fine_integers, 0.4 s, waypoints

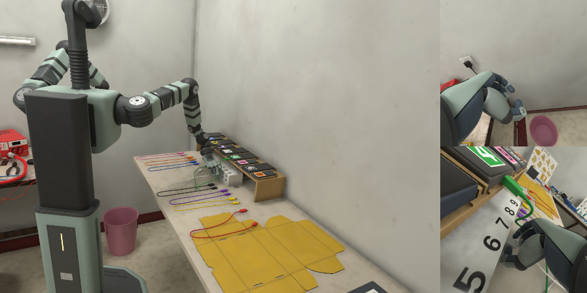R 314 -518 21, 7 -21 -98, -93 -38 1, 13, tips 15 22 90, 14 57 91, 6 37 62, -8 34 55. L 596 134 201, 41 -29 -87, -57 -82 0, 11, tips 15 -23 90, 14 -56 91, 6 -36 62, -8 -34 55. Base. Camera -1002 -581 647, 94 4 -33, 7 -99 8
31427,-51828,2091,24917,-16707,2674,1260,1472,2181,9021,1428,5701,9117,556,3701,6219,-828,3396,5528,59581,13398,20128,27581,-8720,7373,1087,1452,-2283,9029,1448,-5641,9142,563,-3620,6189,-834,-3387,5521,0,0,0

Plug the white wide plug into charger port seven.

31303,-51612,2099,24743,-16140,3613,1155,1410,2276,9022,1432,5597,9097,555,3629,6187,-829,3356,5459,59611,13375,20102,27571,-8711,7369,1119,1457,-2199,9032,1452,-5584,9135,562,-3630,6169,-836,-3348,5505,-2,-12,0
